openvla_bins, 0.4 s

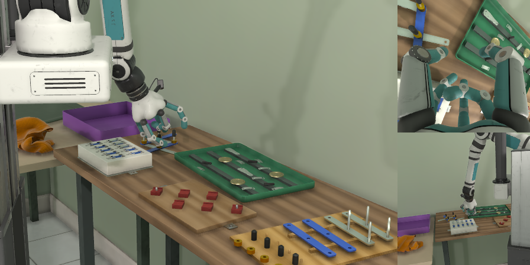R -91 13 1874, 46 77 44, 17 41 -90, 52, tips 0 -60 147, 56 -18 146, -12 -17 93, -13 18 147, -21 -7 147. Camera 634, 1 -96 -29

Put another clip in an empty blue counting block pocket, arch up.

206 139 112 126 152 137 84 128 128 128 128 128 128 128 128 128 128 128 128 128 128 128
